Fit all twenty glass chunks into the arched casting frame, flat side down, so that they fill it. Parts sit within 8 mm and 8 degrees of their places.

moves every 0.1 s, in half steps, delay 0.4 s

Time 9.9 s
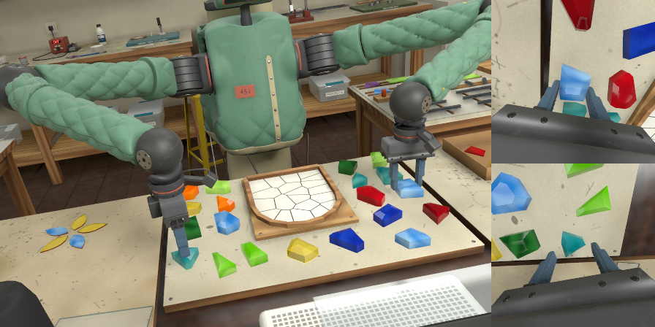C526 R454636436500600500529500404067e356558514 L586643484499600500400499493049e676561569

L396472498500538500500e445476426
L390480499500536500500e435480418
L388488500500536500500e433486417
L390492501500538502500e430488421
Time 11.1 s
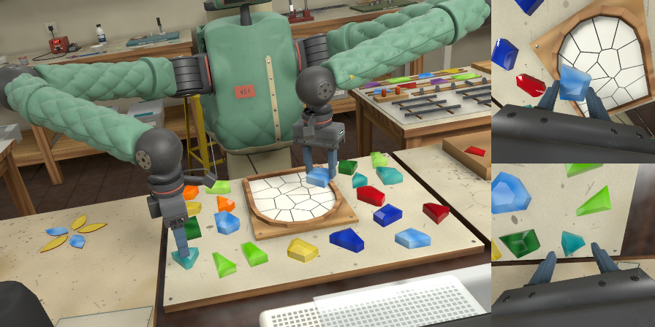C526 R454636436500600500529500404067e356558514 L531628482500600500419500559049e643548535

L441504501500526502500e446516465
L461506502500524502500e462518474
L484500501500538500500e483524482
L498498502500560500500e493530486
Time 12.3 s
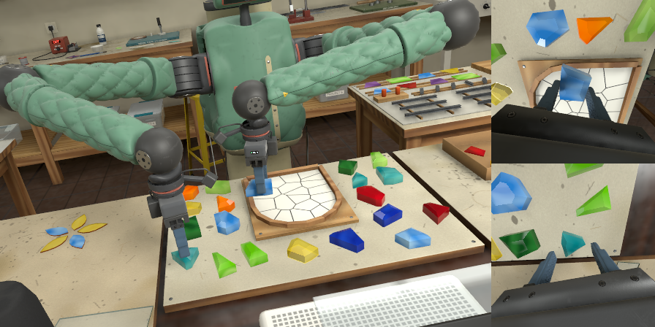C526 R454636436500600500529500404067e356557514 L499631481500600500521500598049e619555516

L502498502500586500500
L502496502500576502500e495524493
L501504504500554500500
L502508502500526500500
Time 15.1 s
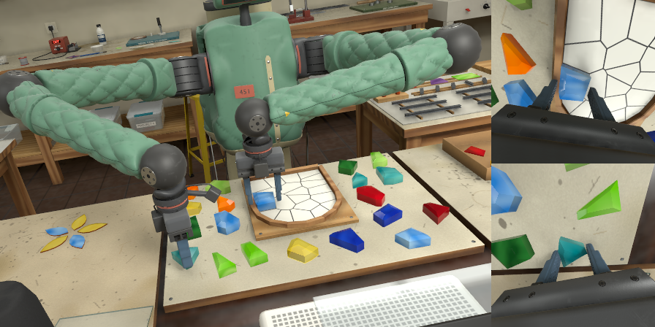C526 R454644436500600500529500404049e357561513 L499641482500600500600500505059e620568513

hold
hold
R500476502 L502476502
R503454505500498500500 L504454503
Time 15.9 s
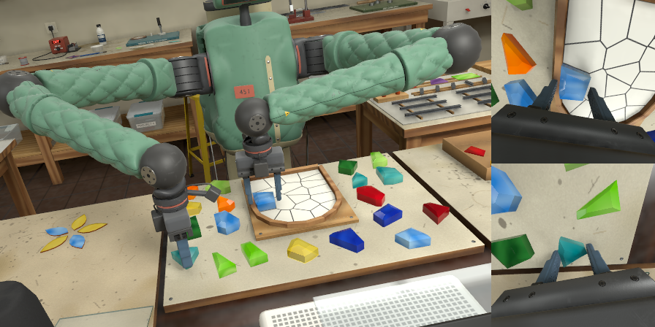C526 R454643436500600500530500404049e356561513 L499640482500600500600500505059e620567513

R580472557500464500500 L599490526500480500500e581502553
R586480562500464500500 L604492529500480500500e584508559
R587488564500464500500 L608494532500480500500e585514566
R583494563500464500500 L606496531500480500500e580514569
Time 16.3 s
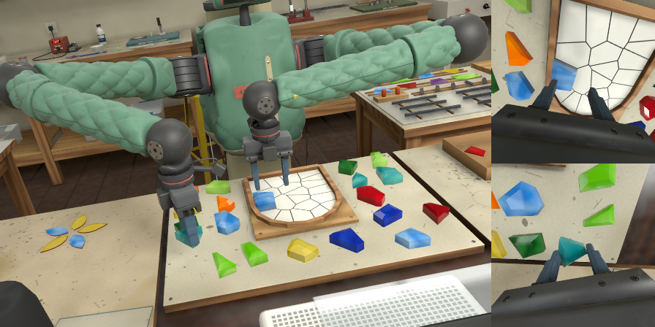C526 R461632441499600500543500410049e359555513 L507632484500600500599500511059e627563518

R585498566500464498500 L606500529500480500500e581516575
R584500561502464498500 L602502528500482500500e575516576
R577506556502466500500 L595506527502482498500
R568506550500468500500 L583506523502482498500
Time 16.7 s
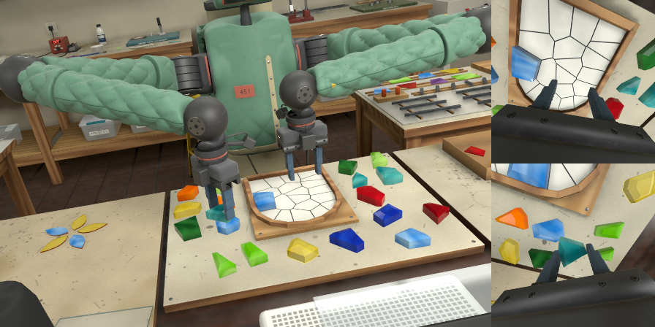C526 R478628453499600500565500424049e366551509 L528631489500600499597501526059e646563532

R546508538500474500500 L558508516500486500500
R528508524500478500500 L535508511500490500500
R512504513500464498500 L515512507
R501500504500446498500e505516493 L504512503
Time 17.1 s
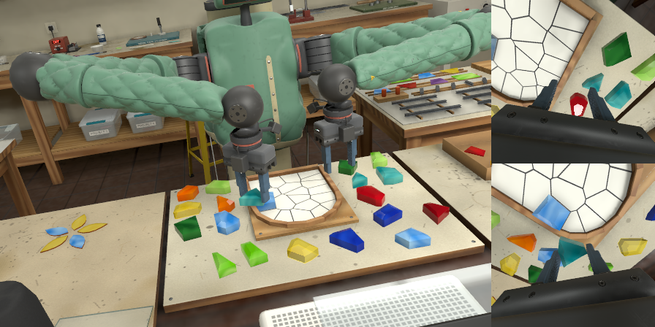C526 R496629466499600500583501444049e377550502 L550632495500600500592501540059e664566549

R496498501500432500500 L498506502
R498496502500422500500
R500496502500418500500e504524491
R500496502500420500500
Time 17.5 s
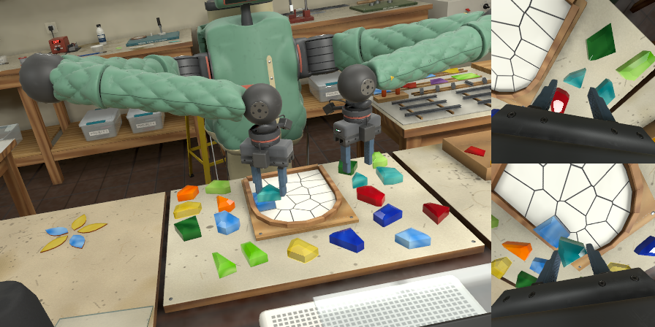C526 R504631472500600500594500465049e382552499 L560634498499600500588501547059e670569557

R500496502500424500500e504518493
R498500502500434500500
R498504502500454500500
R498508502500474500500
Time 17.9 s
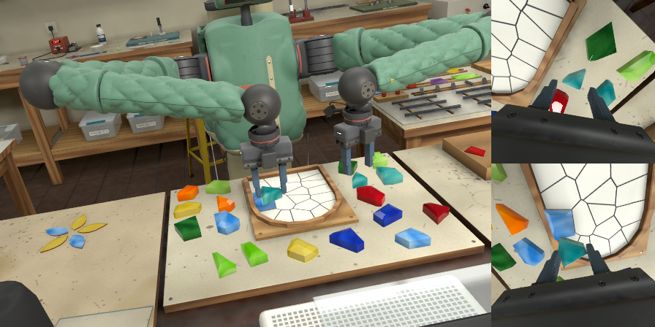C526 R504631472500600500598500519049e382555499 L560636498499600500588500547059e670569558

R498504502
hold
hold
hold
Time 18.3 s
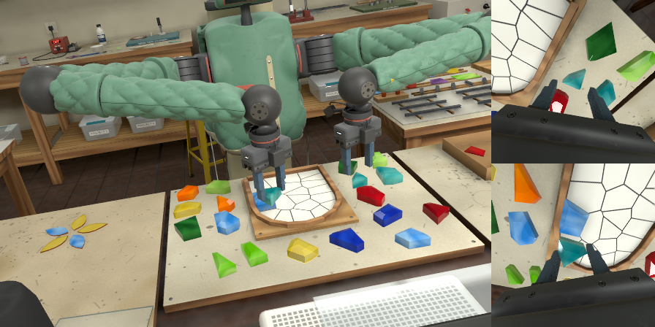C526 R504632472500600500578500562049e381558498 L560636498499600500588500547059e670569557

hold
L496498501
hold
L496496501
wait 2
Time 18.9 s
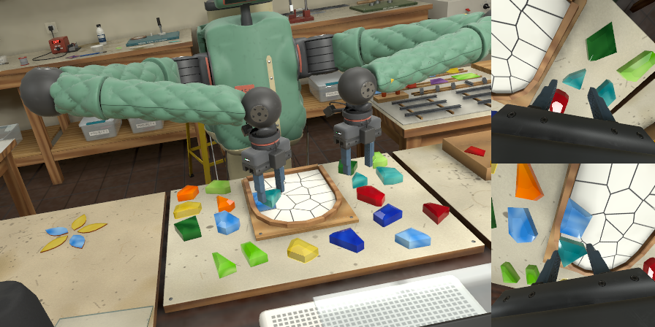C526 R503633472500600500576500566049e381559498 L560636498499600500588500547059e670569557

hold
R498508502500498500500 L500508502
R498518502 L500518502498498498500e496508491
R498524502 L498526502e494508489
R496524501 L498524502
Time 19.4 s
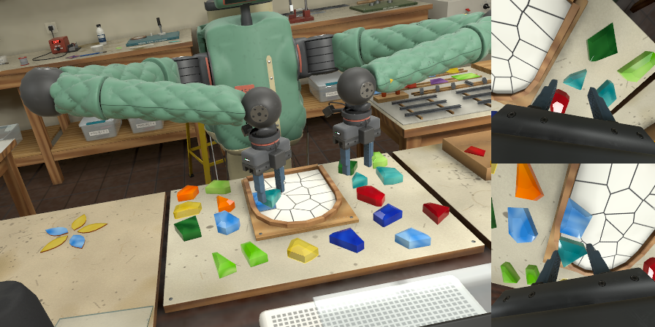C526 R503633472500600500576500566049e381559498 L559636497500600500588500547059e670569557

R496522501e503514495 L498520502
R495516503e501510496 L500514502
R495510503 L500508502
R497506504498498500510 L498504502500500500460
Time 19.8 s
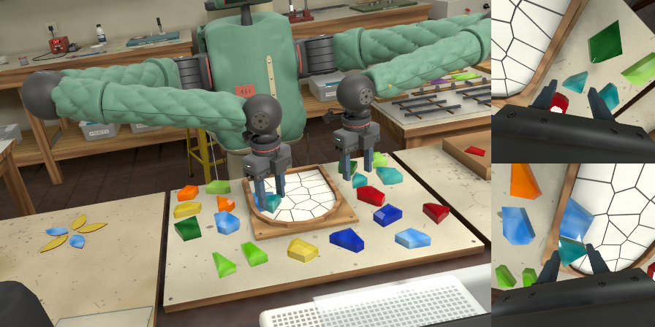C526 R503637472500600500575500566049e381561497 L559640498500600500588500547059e670570556

R498502502 L498502502500500500460
R498500502500500500500 L498500502500500500460
L498498502500500500460
L498498502500500500490
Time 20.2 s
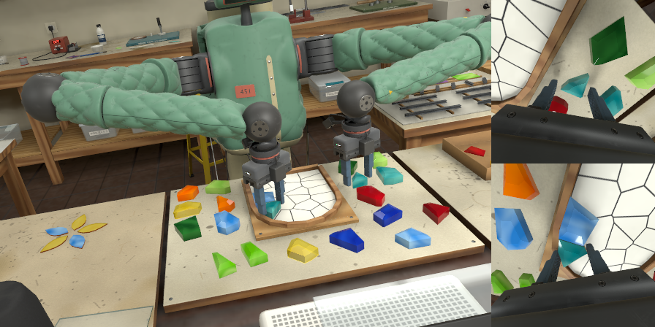C526 R503641472500600500575500566049e381562497 L560643498500600500588500547059e670572556

L498498502500500500490
L498498502500500500490
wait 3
R498474502 L498476502
R496454501500502498500 L496454499500498500500
R482450498500508498500 L485444491500490500500
R460462496500514500509 L472448476500480500500
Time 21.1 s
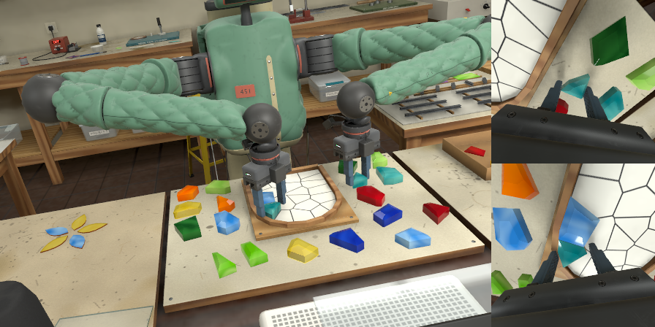C526 R503642472500600500575500567059e381563497 L559644497500600500588500547042e670572556

R433474489500520500500e452494527 L448456453500472500500e450474443
R415486485500522500500e438500537 L431466435500470500500e434474424
R399490484500524500500e428510543 L422478430500468500500e424482418
R393494485500524500500e426516546 L428490433500468500500e427492424
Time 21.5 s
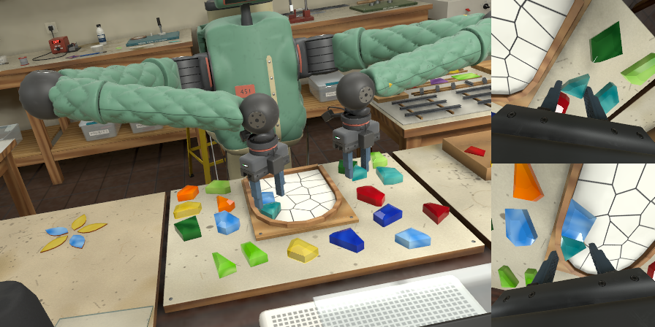C526 R501635472500600500576500565059e379560499 L559637497500600500587500550042e669569555

R391496483500524500500e425518550 L447500451498474500500e442500442
R397500484500524500500e433520550 L469504471498478500500e465506462
R407502488500522502500e442520544 L488504489498460502500e485504485
R419504488500520502500e454518538 L500500500500438502500e491500492
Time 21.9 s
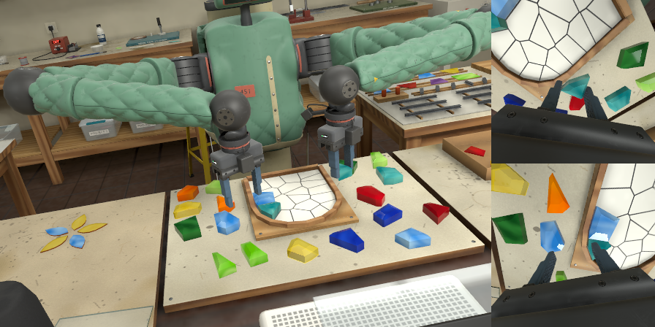C526 R484631469500600500585500552068e365559507 L546630484500600500573500568042e657563542

R443506491500516500500 L504496503500422500500
R464508495500512500500 L502498500500410500500e491492494
R484512499500508502500 L502498500500406500500
R496512501 L502496502500404500500e493490496
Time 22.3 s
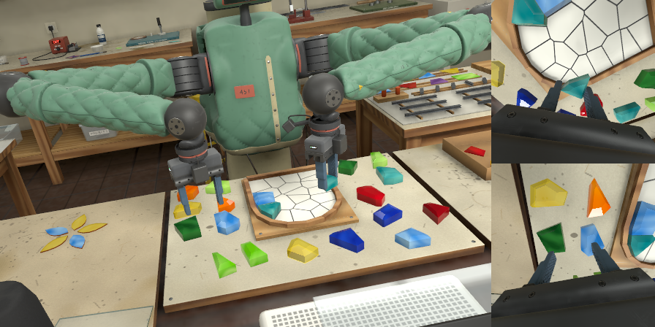C526 R462632465501600500593499536068e348562520 L537631476500600500555500584042e649562534

R502506502500500500500 L502498502500404500500
L502496502500404500500e489490494
L502496502500406500500
L501496504500404500500e491488496
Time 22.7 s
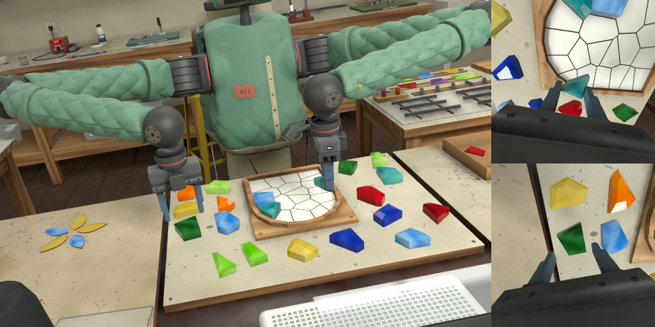C526 R452634463501600500596500527068e342565525 L537631476500600500493500600042e648559535

L502498502500404500500
L502496502500404500500e491486496
L502498502500402500500
L502496502498404500500e491486496
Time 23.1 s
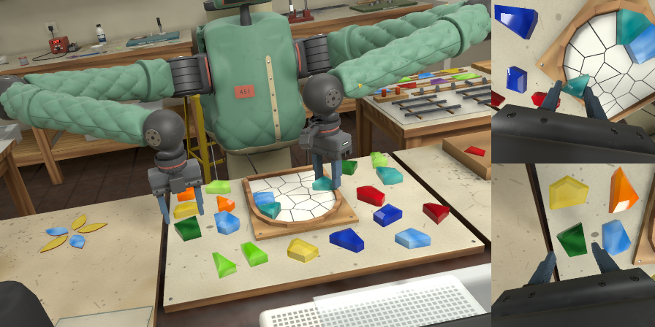C526 R452635463501600500596499526068e342565525 L537631476500600500429500571042e647556535

L502496502498412500500
L502496502500424502500e491490496
L502504502500448502500
L502510502500474500500
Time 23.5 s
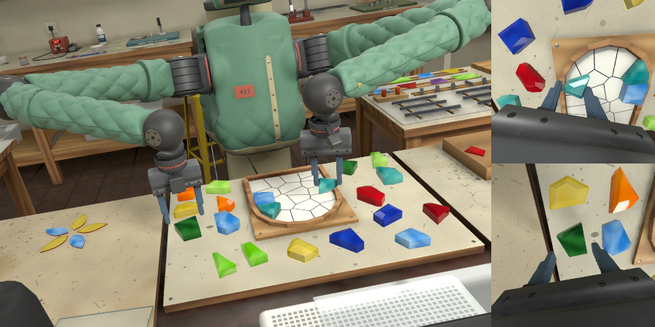C526 R452635463501600500596499526068e342565525 L537631476500600500400500506042e646552535

L502506502500490500500
hold
hold
hold
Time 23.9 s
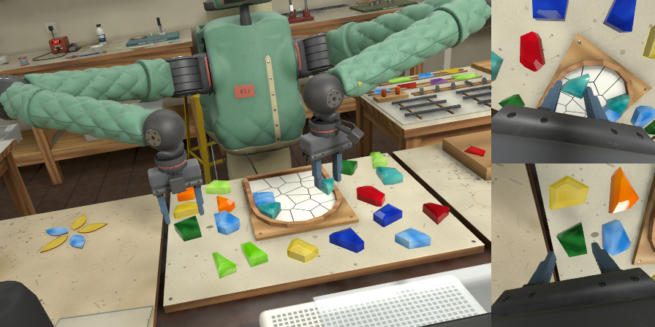C526 R452635463501600500596499527068e342565525 L537631476500600500412500453042e645548536

L502498502
hold
R504496501 L504498503
L504498503
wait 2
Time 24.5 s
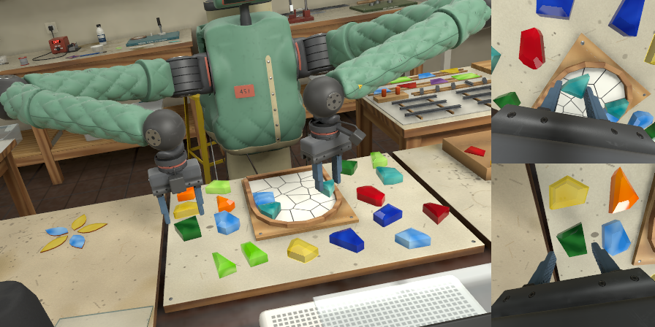C526 R452635463501600500596499527068e342565525 L537633476500600500414500449042e645549536

hold
R501508504 L502506500500498500500
R503520505500498502500 L504516501
R502526502 L502524502
R502526502 L502526502
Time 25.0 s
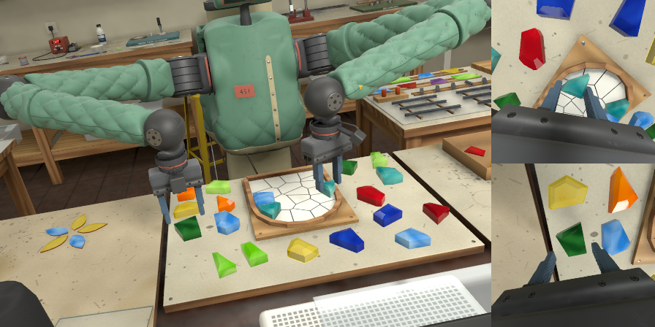C526 R453635463501600500596499526068e343565524 L538633476500600500414500449042e646549536

R502522502 L502524502
R502514502 L504516501
R502506502 L504510503
R502502502500500500460 L502506502500500500511
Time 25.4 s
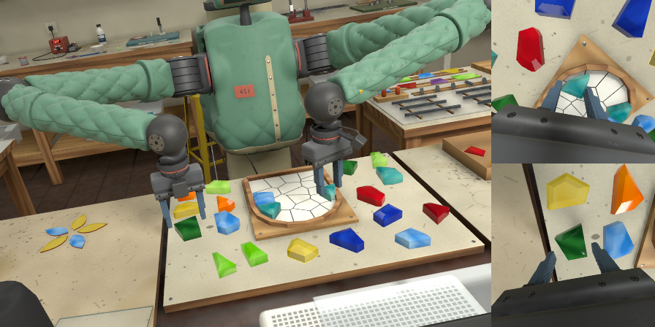C526 R453639463500600500596500527068e343567524 L538636476500600500414500449042e646551535

R502500502500500500460 L502502502
R502500502500500500460 L502500502
hold
hold
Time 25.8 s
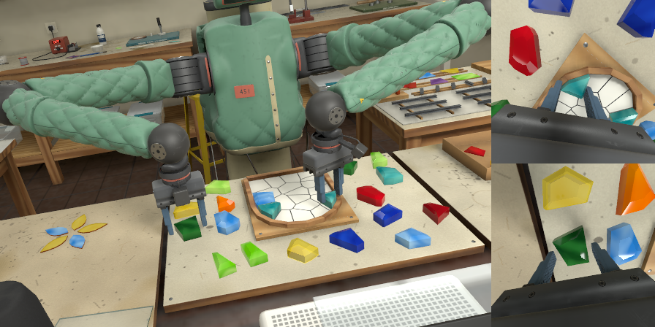C526 R453643463500600500596500527068e343569523 L538641476500600500414500449042e646553534

hold
R502496502500500500460
R502496502500500500490
R502496502500500500490
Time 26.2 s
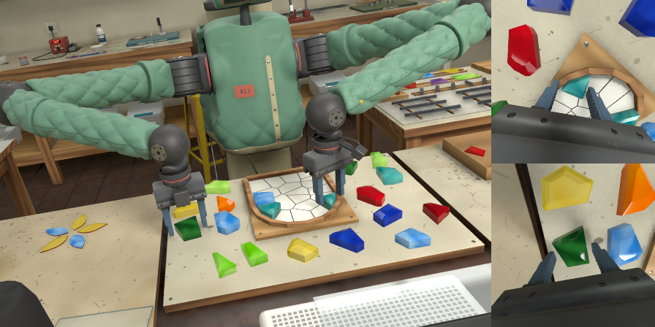C526 R453644463500600500596500527068e343569523 L538641476500600500414500449053e646554534

R502496502500500500490
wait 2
R502474502e509488494 L502476500e494490499
R503452505500502500500 L502456498498498500500
R515442515500512500500 L510452492
R529448530500522500500 L523464478500498502506
R546456548500528502500 L537478458
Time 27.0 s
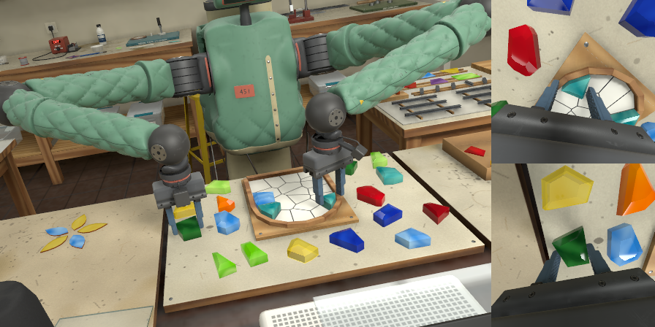C526 R453644463500600500596500527051e343569523 L538641476500600500414500449053e646554534

R559464563500534500500e531474478 L547488446500498500500
R571470575500536500500e536472472 L554490435
R574476582500536500500e543474468 L556492432498498500500
R575486584500536500500e548476465 L559494430498496500500
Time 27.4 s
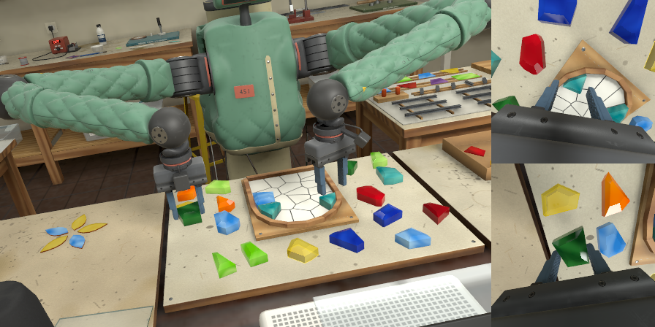C526 R456634467500600500598500519051e344564523 L540633473500600500415500448054e647550537

R577494587500536500500e557476460 L559496428
R577498585500536500500e561480457 L559498428500498500500
R574500580500536498500e565480458 L558502432500498500500e487516481
R568504577502536498500e567484458 L553504437498496500500
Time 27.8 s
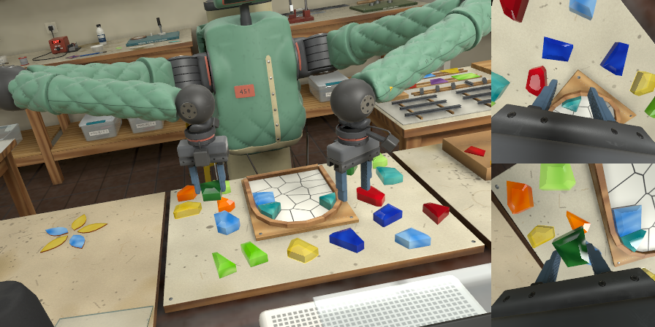C526 R469628481499600500600501493051e350558519 L551631460500600500416500447059e649552538

R558506567502532498500e562486463 L543504447
R541508549500526500500 L532508461
R527508530500524500500 L519506475
R513504517500540498500 L508510489
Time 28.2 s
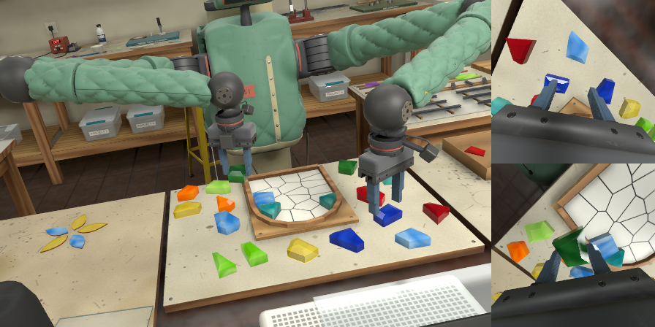C526 R486628499499600499594500467051e362552511 L564632444500600500417500445059e648554536

R503498507500562498500e506494499 L502510498
R498496502500580500500 L500506502
R498496502500592500500
R500496502500596500500e508486502
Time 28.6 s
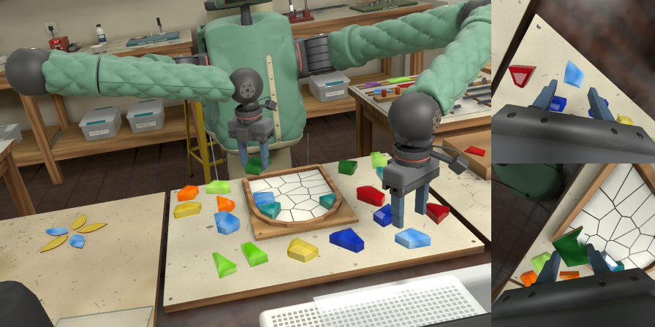C526 R495631510499600500585501447051e373548506 L571634435500600500417499444059e647557535

R500498502500598500500
R500496500500596500500e512484502
R500496500498598500500
R498496502498598500500e511482504
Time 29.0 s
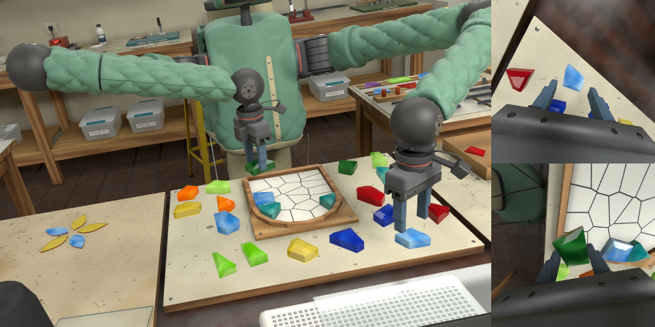C526 R496631510500600500544500410051e374545506 L572636434500600499417499444059e647558534

R500496502500600500500
R500496502500598500500e512482502
R500496502500594500500e511478504
R500496502500590500500
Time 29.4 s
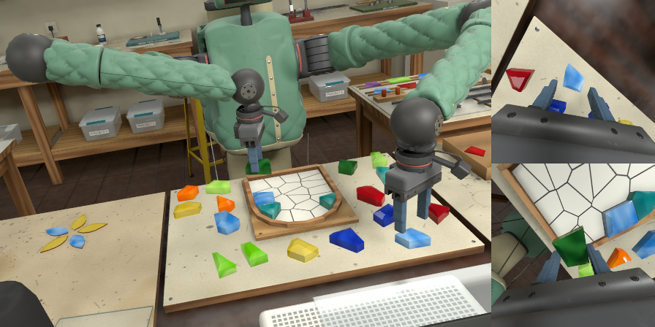C526 R496631510500600500473500404051e375540508 L572636434500600499417499444059e647558534

R500496502500578500500
R498502502500554500500e511492498
R498508502500528500500
R500506502
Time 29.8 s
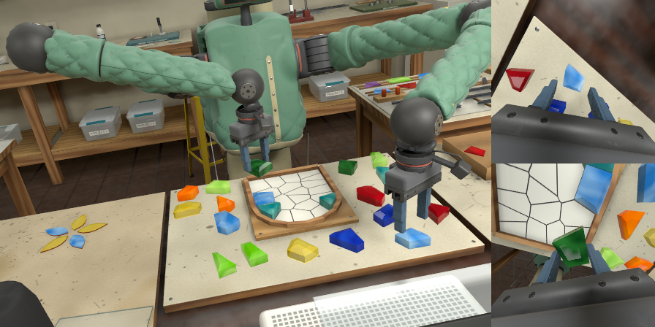C526 R496631510500600500416500446051e377534510 L572636434500600499417499444059e647558534

R500502502500502500500
hold
hold
hold
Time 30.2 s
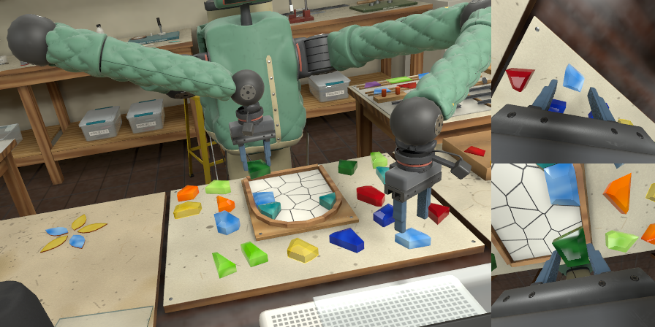C526 R496632510500600500401500486051e378531510 L572636434500600499417499444059e647558534

hold
R498496502 L498496502
hold
hold
L497496504
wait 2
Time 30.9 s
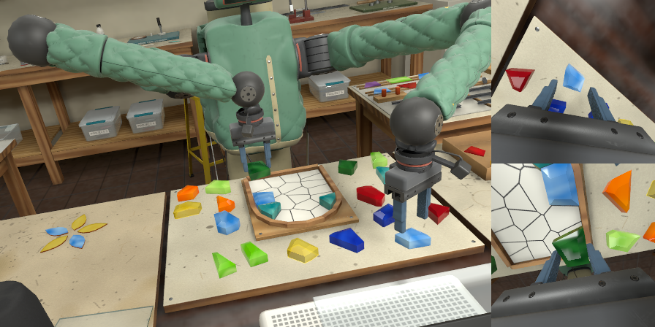C526 R496633510500600501401500486051e378531510 L572636434500600499417499444059e647558534

R497508504498502500500 L500506502502498500500
R495518503 L500518502
R498524502 L498526502
R500526500 L498526502
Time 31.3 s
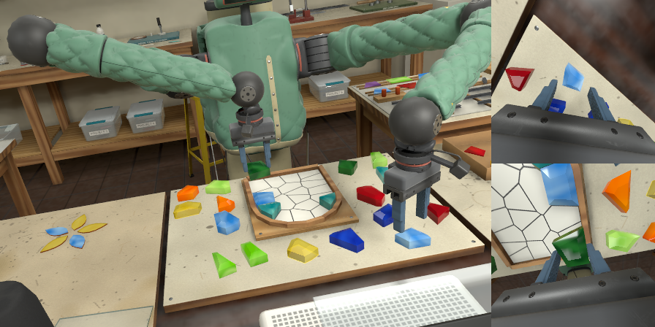C526 R496633510500600501401500486051e378531510 L571635434500600499417499444059e647558534

R500522502 L500520502
R499516504 L499514504
R499510504 L499506504
R499508504500500500510 L500502502500500500460
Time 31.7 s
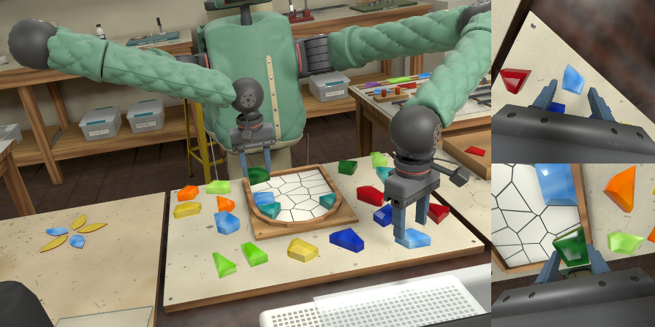C526 R495637510500600500401500487051e379533509 L571640434500600500418500443059e647560534

R497504504 L500500500500500500460
R497500504 L498500502500500500460
R500500502 L498498502500500500460
L498498502500500498490e488504489
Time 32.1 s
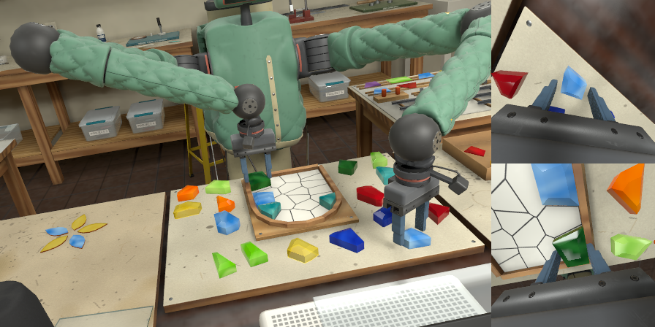C526 R495641510500600499401500487051e380535507 L571643434500600500418500443059e647562533

L500498502500500498490e488502489
L500498502500500500490e490506490
hold
hold
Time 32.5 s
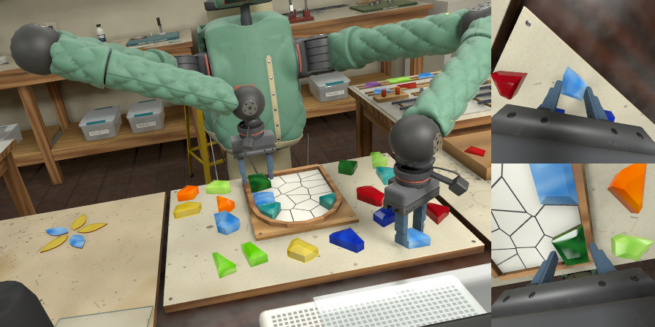C526 R495642510500600500401500487061e380536507 L571644434500600500418500443042e647562533

hold
R500474502e499490504 L500476502
R496454499e493482513 L497454504498502498500
R485450491 L487442512498510500500
R472462476 L473446523500520500500
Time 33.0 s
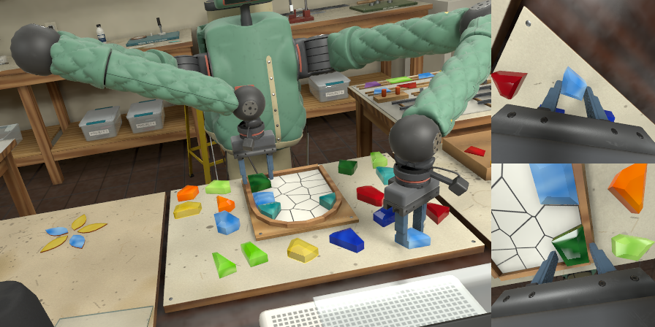C526 R495642510500600500401500487061e380536507 L571644434500600501418500443042e647561533

R452476452 L456454536500530500500
R434490432502498500500 L442464548500536500500e487488493
R425498426e438534526 L436474555500536500500e485488491
R427502426e446530524 L429480559500536500500
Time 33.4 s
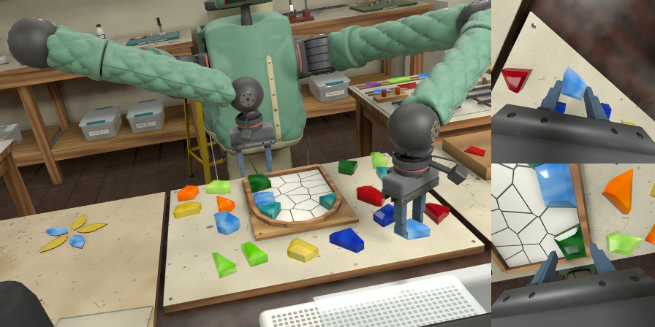C526 R494635509500600499401500487061e377532510 L570637435500600500416500446042e647558534

R447504447 L429488561500536500500
R469508469 L431496562500536500500
R488510487 L433500560502536500500
R498512498 L433502560502536500500e474504477
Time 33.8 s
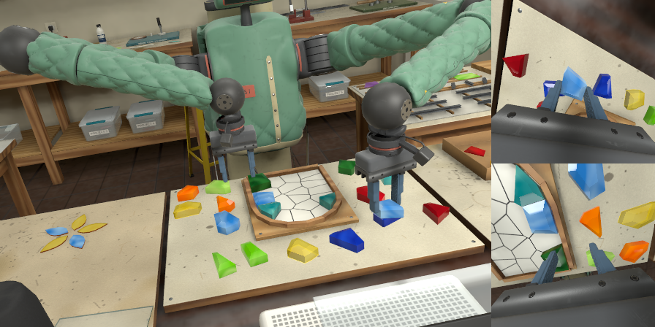C526 R482632496500600501401500486061e364537517 L559629444500600500405500468042e646554535

L438504555500534500500e476502479
L448504547500530500500e476504479
L460506537500526500500
L475506526500524502500
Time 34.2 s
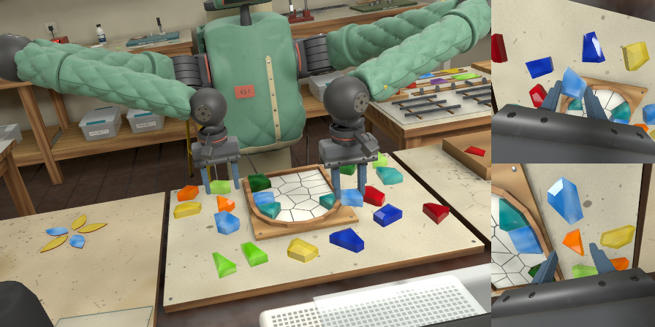C526 R474634487500600501401500486061e358541520 L544628457500600500400500494042e644553533

R504498503 L489502512502540502500
L497498505502562500500e500520492
L502496502500576500500
L502498502498576500500e498522491
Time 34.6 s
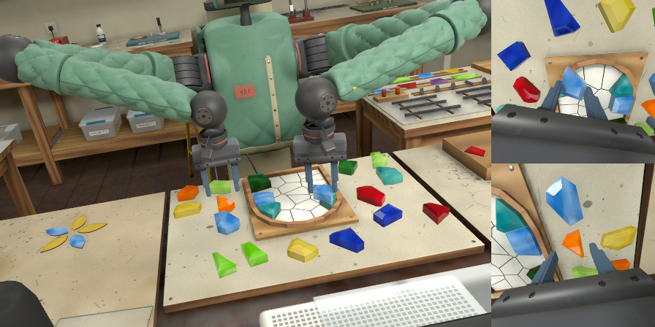C526 R473635487500600500401500486061e358541519 L532630467501600499402501518042e639552530

L502504502500552500500
L502508502500528500500
L502506500
hold
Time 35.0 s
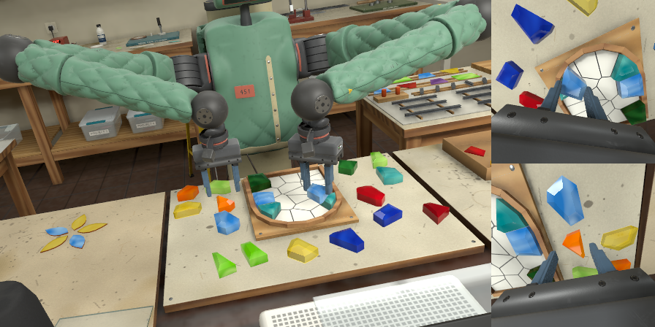C526 R474635487500600500401500486061e358541519 L530631469500600500417500556042e640555529

L502496502500500500500
hold
hold
L502498502
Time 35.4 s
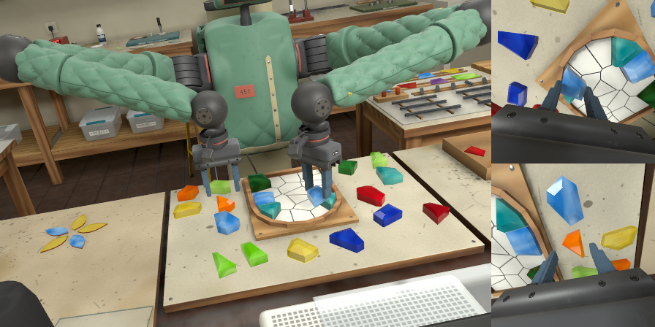C526 R474635487500600500401500486061e358541519 L530633468500600500435500576042e640557528

hold
L504500503
R504496503 L504498503
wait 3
R500510502 L502506502500502500500
